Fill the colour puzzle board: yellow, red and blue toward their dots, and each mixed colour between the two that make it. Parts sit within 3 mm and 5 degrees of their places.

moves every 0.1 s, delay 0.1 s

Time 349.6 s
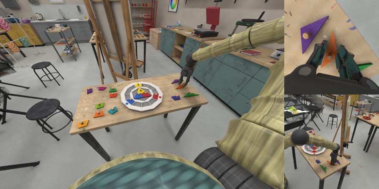C543 R588631424500600499569500428036e623507330 E479543

R499499500500500500464
hold
hold
hold
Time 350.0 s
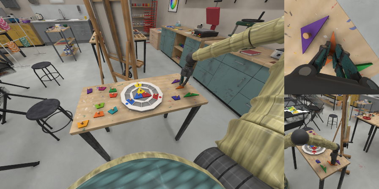C543 R588630424500600499569500428013e623507330 E479543

hold
hold
R498492499500499500500e503499496
R494484498500497500500e503496493
R487479497500494500500e500492493
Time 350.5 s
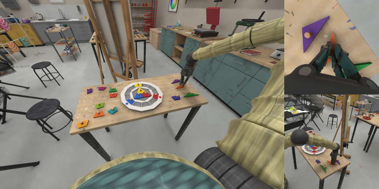C543 R588628424500600499570500429012e623507329 E479543

R479477496500490500500e497491494
R470475494500485500500e496491495
R463477491500480500500e495492497
R456483490500477501500e494495501
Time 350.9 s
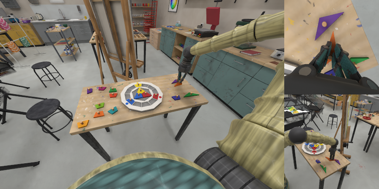C543 R577618422500600500582500443012e622503327 E479543

R451490489500474501500e493499506
R450496490500473502500e493502509
R450500489500473503500e493504511
R449500488500473503500e493506512
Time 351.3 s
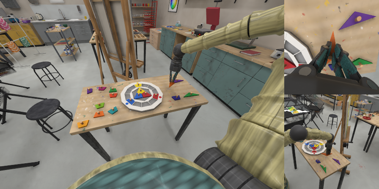C543 R556614417498600500598502480012e619501329 E479543

R449500487500473503500e492507514
R449500488500473504500e491507515
R449500488500473505500e489507516
R450500487499474505500e487509517
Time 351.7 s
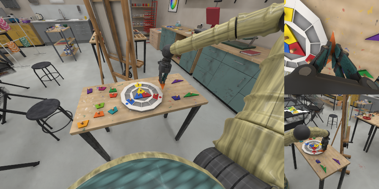C543 R534615412494600498597506522012e614503335 E479543

R450501487498474505500e485510519
R453504488498475505500e484512521
R458506489498477504500e484512520
R465509490497481504500
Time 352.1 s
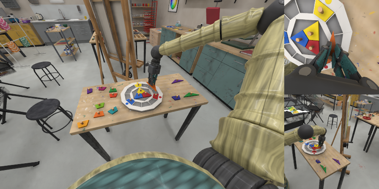C543 R513615406490599493581512557012e606507344 E479543

R473511492498486503500
R482511495499491502500
R490510498499494502500
R495507499
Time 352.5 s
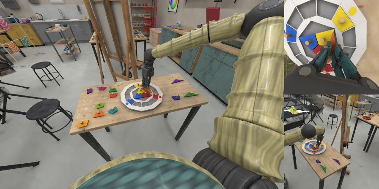C543 R503620403489599488568516571012e600510350 E479543

R499504500
hold
hold
hold
R499503501
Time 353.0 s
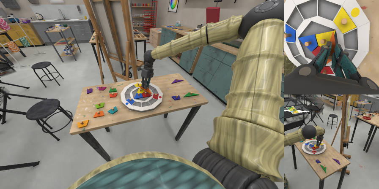C543 R502621403488598487567517572012e599512352 E479543

R499505502499500499500
R500506502
R501504502
R501502501
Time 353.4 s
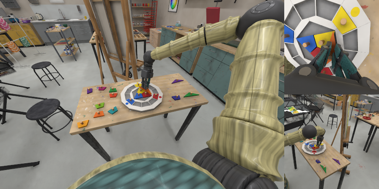C543 R502623404489598486567518572012e598512353 E479543

R501501500
hold
hold
hold
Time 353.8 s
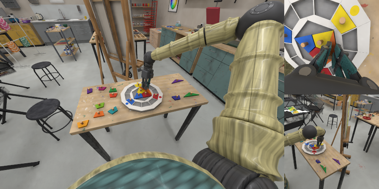C543 R502624404489598487567518572012e598513353 E479543

R501500501
hold
R500501500503500497500
R499503499506499494500e486488499
R497505497508499492500
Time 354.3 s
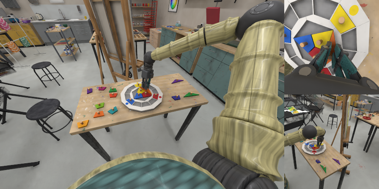C543 R502625405490599488567516572012e597512353 E479543

R497506497508500492500
R498503498505500495500
hold
hold
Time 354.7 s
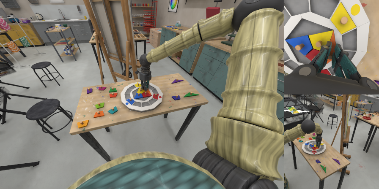C543 R502626404501600499568501574012e589505352 E479543

R500500500500500500511
hold
hold
hold
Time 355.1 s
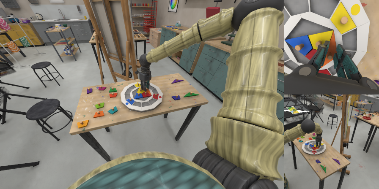C543 R502627404501600499568501574024e588505352 E479543

R500499500
R500494500
R500488500
R502485500500499500500e506497495
R505485502500498500512e510499495
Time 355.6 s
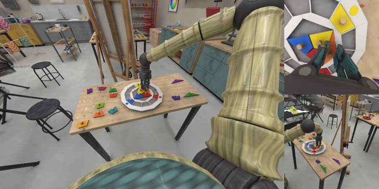C543 R502624404500600499568501574024e589504351 E479543

R512486506500495500500e514502495
R519487510500491500500e520505494
R528492514500487500500e525510495
R536497518500484499500e529515495
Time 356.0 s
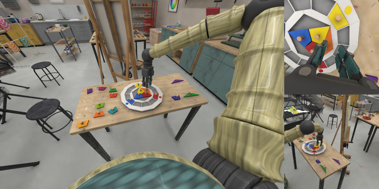C543 R507618406500600499561501579036e596504348 E479543

R544500522500481499500e533520494
R549501524500479499500e536522492
R551500524500478500500e534522492
R551499524500477500500e532522491
